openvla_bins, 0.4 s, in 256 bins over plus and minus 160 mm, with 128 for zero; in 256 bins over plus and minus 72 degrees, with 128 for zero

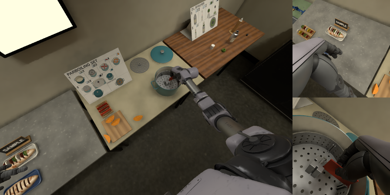R 220 -170 981, -3 33 94, -51 -81 27, 0, tips 15 40 124, 21 54 125, 5 52 125, -12 43 56, -28 41 51. L -468 256 420, 40 6 91, 90 -23 -38, 96, tips 15 12 123, 26 -105 124, 5 -106 125, -16 -106 122, -40 -102 103. Base. Head -35 66. Camera 933, 0 -41 -91

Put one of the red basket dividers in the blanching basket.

128 131 136 128 128 128 0 128 128 128 128 128 128 128 128 128 128 128 128 128 128 128 128 128 128 128 128 128 255 128 128 128 128 128 128 128 128 128 128 128 128 128 128 128 128 128 128 128 128
